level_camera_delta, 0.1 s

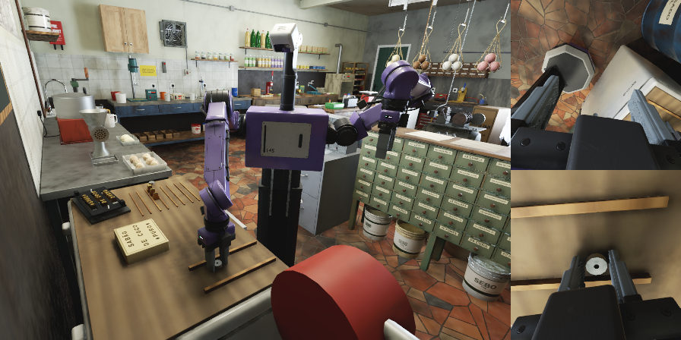R -93 534 636, 0 100 0, -74 0 -67, 35. L 401 224 791, 0 100 -1, -57 -1 -82, 94. Base. Camera 562, 1 36 93, 100 -3 0

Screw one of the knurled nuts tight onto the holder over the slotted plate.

R500502500500500500465 L500500500 B500500500
